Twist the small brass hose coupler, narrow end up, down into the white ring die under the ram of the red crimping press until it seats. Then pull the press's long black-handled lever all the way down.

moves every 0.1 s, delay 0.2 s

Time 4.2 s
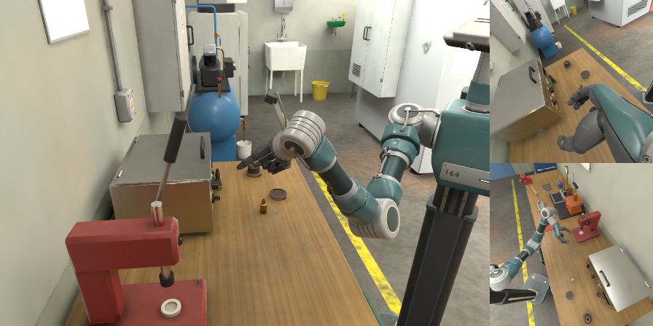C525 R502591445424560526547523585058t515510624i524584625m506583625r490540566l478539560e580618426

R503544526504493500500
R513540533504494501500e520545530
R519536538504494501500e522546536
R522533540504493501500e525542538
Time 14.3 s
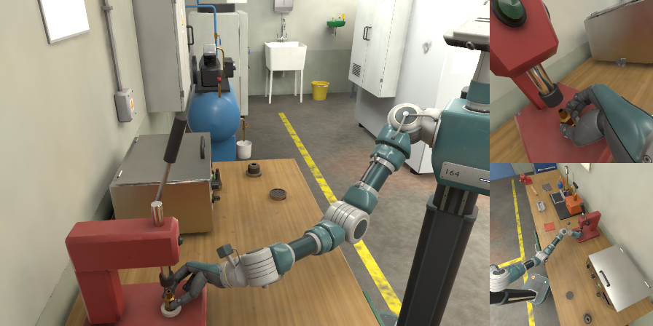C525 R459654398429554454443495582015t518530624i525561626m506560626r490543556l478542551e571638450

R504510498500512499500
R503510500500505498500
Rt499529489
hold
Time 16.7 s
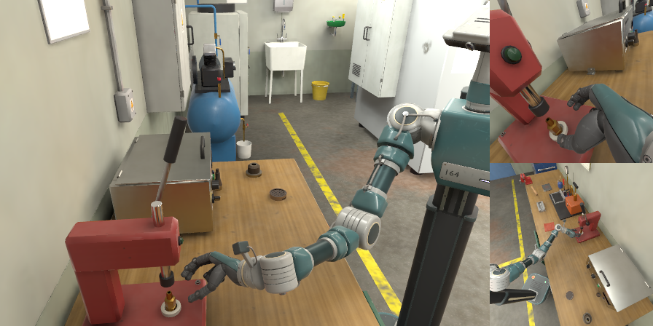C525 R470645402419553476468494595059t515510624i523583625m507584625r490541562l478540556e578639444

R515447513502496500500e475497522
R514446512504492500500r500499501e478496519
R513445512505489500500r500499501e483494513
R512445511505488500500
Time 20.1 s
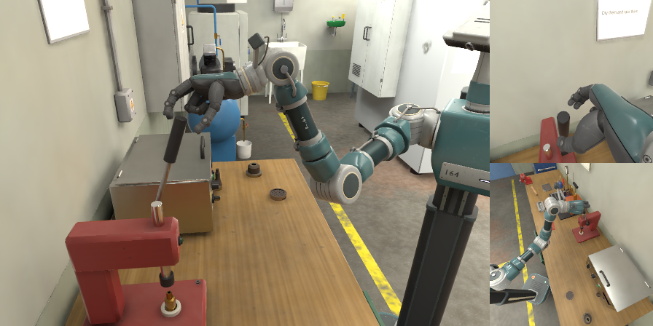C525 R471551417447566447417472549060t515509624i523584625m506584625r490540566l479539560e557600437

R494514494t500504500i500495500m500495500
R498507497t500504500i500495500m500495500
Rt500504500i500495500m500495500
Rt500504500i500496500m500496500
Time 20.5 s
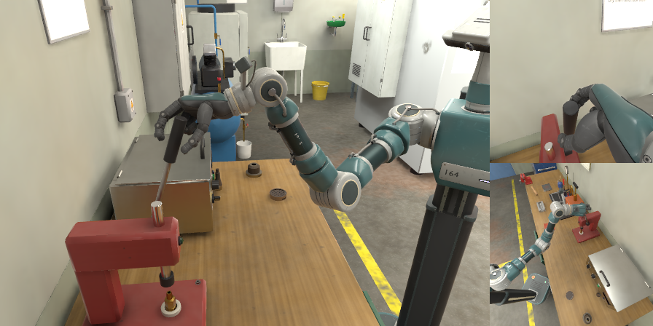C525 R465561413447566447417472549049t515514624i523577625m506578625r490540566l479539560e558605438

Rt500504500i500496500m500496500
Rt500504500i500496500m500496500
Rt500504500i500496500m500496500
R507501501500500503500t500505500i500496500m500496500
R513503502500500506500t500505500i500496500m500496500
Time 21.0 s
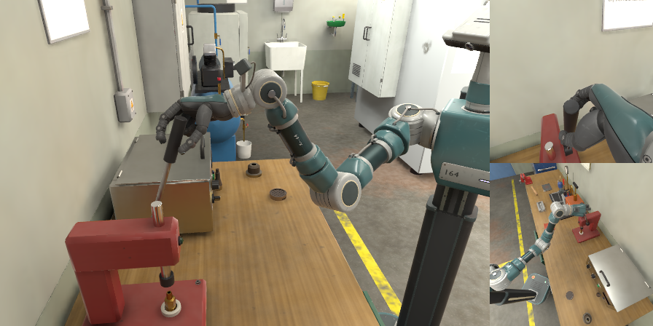C525 R465561413447566447417472549038t515519624i523571625m506572625r490540566l479539560e558606438

R522508503500499511500t500505500i500496500m500496500
R528512503499498515500t500505500i500501500m500496500
R532517504500497518500t500505500i500501500m500496500
R532519504501496519500t500505500m500501500e517556530
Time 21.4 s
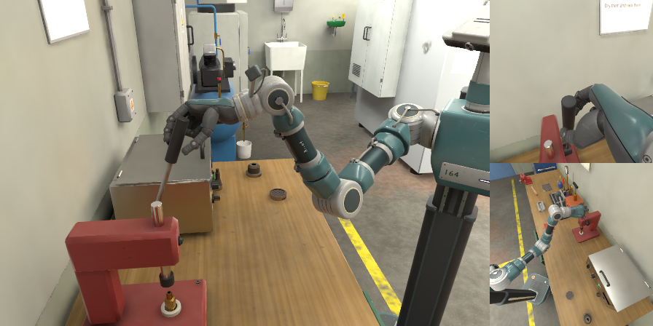C525 R469563414442561447420466549028t515524625i523568625m506568625r490540566l479539560e561613439

R531521504501496519500t500505500m500501500e514556543
R529523504501496519500t500505500e514552550
R527525503502496520500t500505500e518547553
R526526503502496520500t500505500e522541551
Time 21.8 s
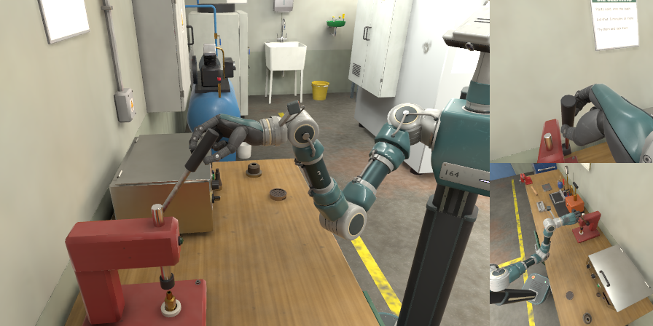C525 R481570415430545444429445545023t515530625i524569626m506568625r490540566l479539560e569636450

R524528503502496519500t500505498i500495499m500497499
R522530503502497519500t501514495i499489498m500491497r500500497l500500498e531531542
R520531502502498520500t502523490i498484496m499486495e530525541
R518531502503498519500t502525489i498483495m499487495l501500497e531520534
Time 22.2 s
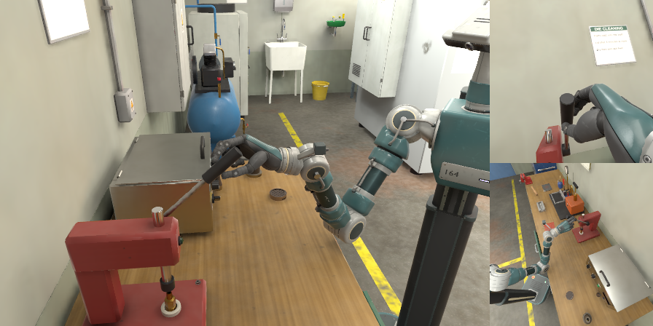C525 R490579416424528441442429540021t516533625i524571626m506568626r490540566l479539560e578653470

R514528501503498517500t503525489i498483495m499487495r500500497l501501497e530515519
R510522501502499514500e533511499
R508519501502499512500i498482495r500500497l500500498e540508476
R505520499502499508500t503523490r500500497l500500498e523505492
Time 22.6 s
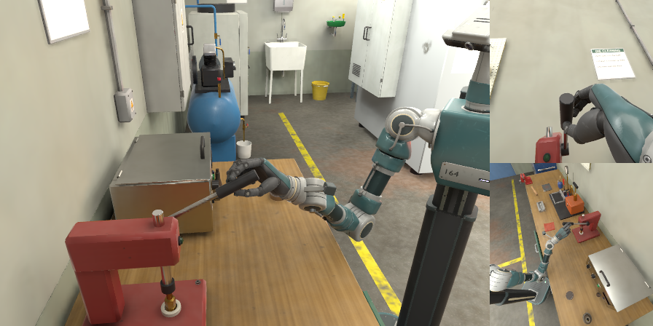C525 R498592417421508439465413535017t515536623i524570626m506566625r490540563l479539557e591662483

R505517499501499507500e495502526
R503513498500499508500r500501497l500501498e475498547
R503512498500499509500e471494547
R504516498500500509500e472491543
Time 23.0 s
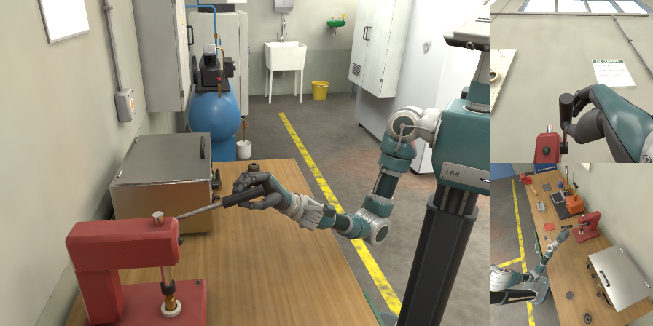C525 R500599417421500439475409533016t515537623i525570626m505565625r491540560l479540554e600665483

R504517498499500510500t505521491i496481494r499501498l500501498e474489535
R503512497t506518493i496479493m500488495
Rt505508497i496476492m500494497r499501499
R503503495501499500500t504505499m500497499r500502499
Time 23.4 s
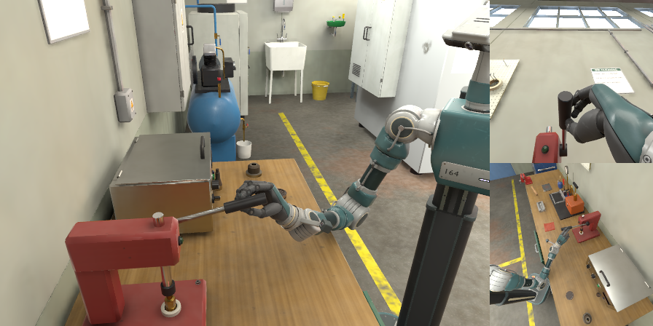C525 R501605418422490439486407533010t513542621i525572626m505564624r491541558l479541553e589662500

hold
Rt505505498
R502501494501500499500t503503499i499482496m500498499
R500491492502500493500t501501499i500495499m500499499r500499500
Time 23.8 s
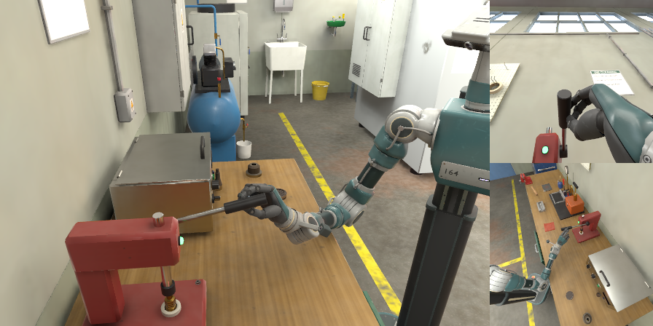C525 R501606418422486438489407534002t514548620i523574626m505557622r490543556l478541551e588661501

R498481490503500487500t500499500i500501500m500501500
R496480490503500486500t500498500i500501500m500501500e538508429
R497484491501499490500t500498500i500499500m500502500e531500435
R499486493500499495500t500497501i500497500m500503501e515496457
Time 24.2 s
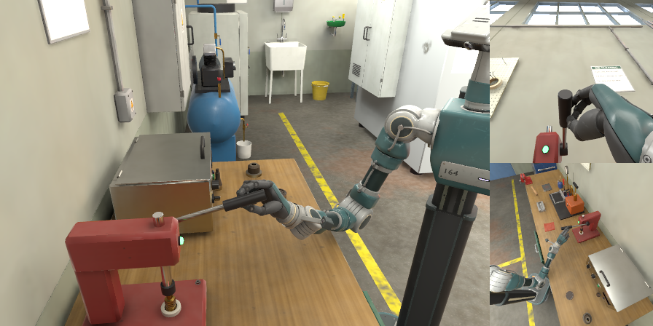C525 R501604418422492439484407534003t513548619i523576626m505557622r490543556l478541551e595664491

R499485494499500497500t500489502i500499499m501508501r500499502l500499501e491497491
R499486493499500496500t501477504i500503499m501518503r500497503l501497503
R500487494499499495500t501471504i501507499m502527503r500499506l500498505
R501488494500499494500t501471503i501510499m503534502r500499504
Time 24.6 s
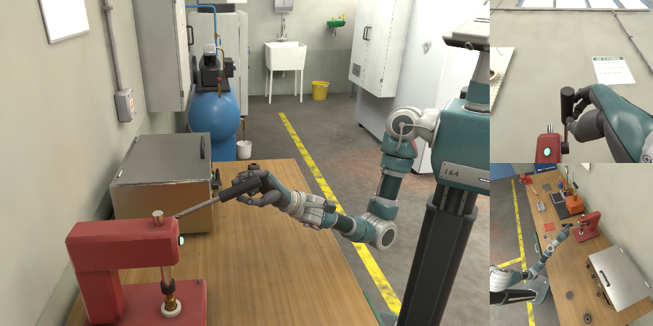C525 R499597416421502439471410534014t514544620i523585626m505560622r490542556l478541551e602664474

R497481494499500491500t500474501i501511499m503539499r500500503l500500503
R492471493498501486500t500483500i501506500m503534498r500500502l500501503
R488466493498502482500i501501501m502518498r500500502
R485466494499502481500i502497502m499493502r500500502l501500502
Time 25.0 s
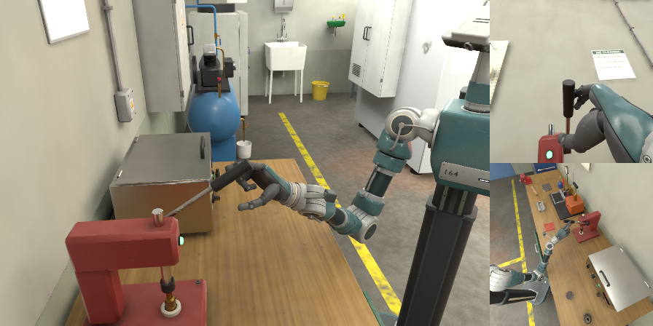C525 R498592415421509439463414536073t515510625i523605623m506592624r490540561l478539556e590662481

R483468495499502481500i502493503m498484503r500500502
R480469495499502480500t500499500i502491503r500500502l501500501e465464464
R479471492500502480500i502491503m499493501r500500502l500500501e469459460
R477473491500502480500i501491503
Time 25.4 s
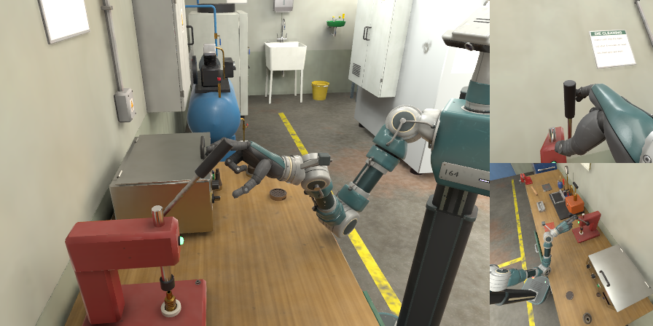C525 R491580413423526441444428541089t515501624i523609623m507601624r490540564l479539558e572651474

R476475492500503480500m500499500
R474477493500503480500i502490503e479450464
R475480493500503482500e488451462
R478484493501502484500i502491502e494455465
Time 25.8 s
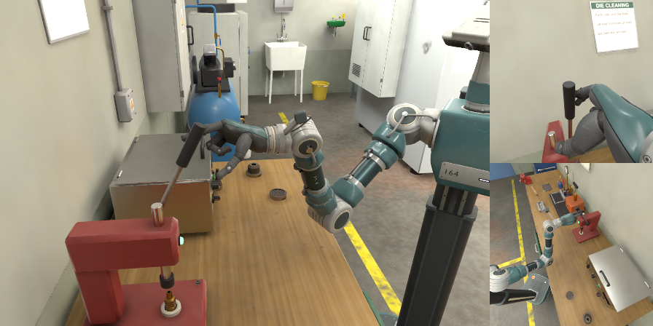C525 R480570412430545444429447546084t515500624i523605624m506594625r490540566l479539559e561634458

R484486495501501486500e498459470
R489485499501500489500e499462476
R499478506501500493500i500499500e498468484
R511469515501500496500i499502499e496473491
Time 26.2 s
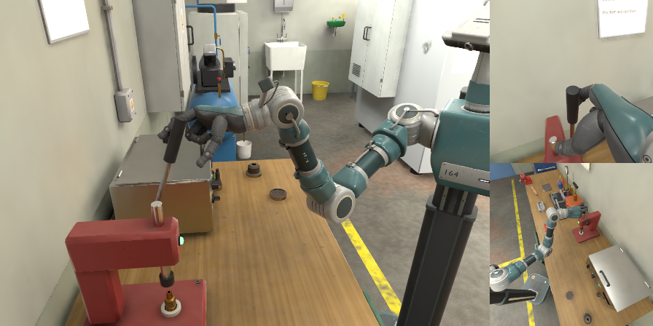C525 R471564410439558446421463549081t515500624i524598626m506594625r490540566l479539559e558616444

R523463521500500500500i499504499
R533461524500500503500i499503499
R540468522500499506500i499500499
R543476519500499508500i499497499
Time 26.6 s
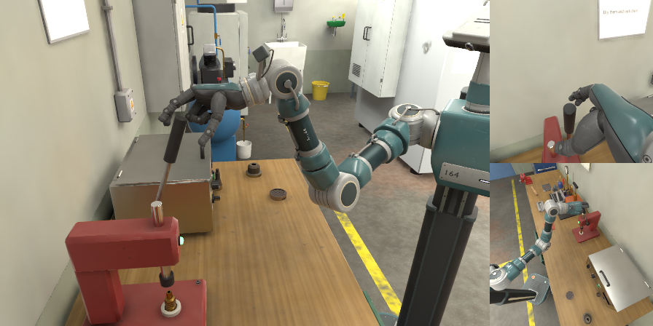C525 R473553414444563447419469549080t515500624i524597626m506594625r490540566l479539559e557605439

R538488513500498508500i500496500
R528496508501498506500i500497500
R516500504501499504500
hold
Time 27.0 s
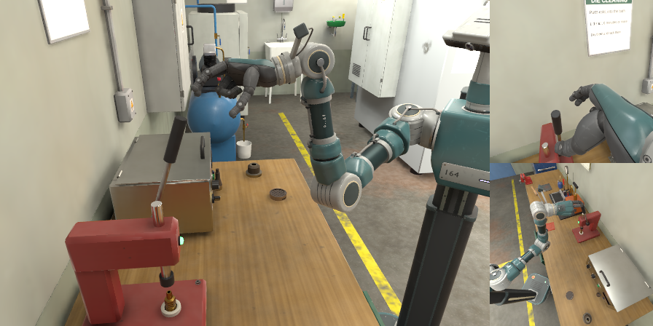C525 R489543423438557446422462549079t515500624i523595625m506594625r490540566l479539559e558606438

hold
R502499501
hold
hold
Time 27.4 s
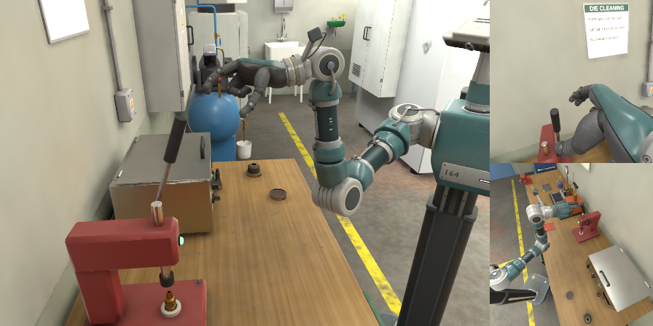C525 R493543423437556446422459548078t515500624i524594625m506594625r490540566l479539559e559608438

hold
hold
hold
hold
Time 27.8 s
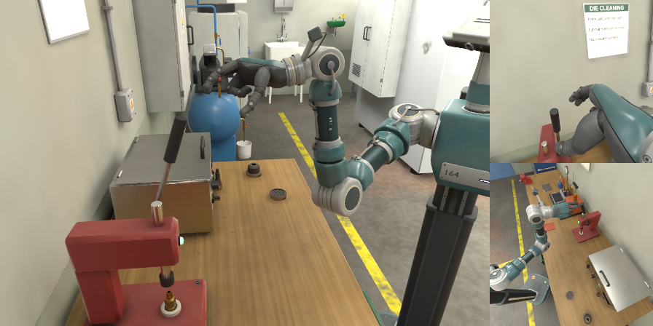C525 R493543424437556446422459548078t515500624i524594625m506594625r490540566l479539559e559608438

hold
hold
hold
hold
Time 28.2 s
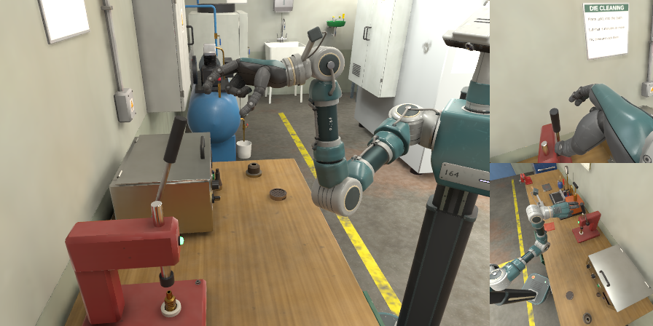C525 R493543424437556446422459548078t515500624i524594625m506594625r490540566l479539559e559608438

done
